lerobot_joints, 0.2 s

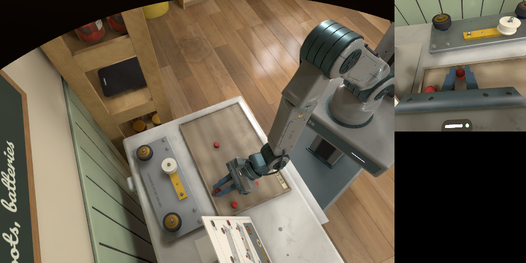R joints 13 40 8 129 -159 45 -11, 607 -107 26, 76 -30 -57, -36 -93 0, 20. Torso joints 521. Base. Camera 799 107 919, -28 -42 -86, -75 66 -8
{"j1.pos": 13.0, "j2.pos": 39.9, "j3.pos": 7.8, "j4.pos": 128.7, "j5.pos": -159.3, "j6.pos": 45.4, "j7.pos": -10.7, "grip.pos": 18, "t1.pos": 520.5, "forward.pos": 0.0, "left.pos": 0.0, "turn_left.pos": 0.0}

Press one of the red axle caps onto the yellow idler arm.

{"j1.pos": 13.0, "j2.pos": 39.9, "j3.pos": 7.8, "j4.pos": 128.6, "j5.pos": -159.3, "j6.pos": 45.3, "j7.pos": -10.7, "grip.pos": 0, "t1.pos": 520.5, "forward.pos": 0.0, "left.pos": 0.0, "turn_left.pos": 0.0}
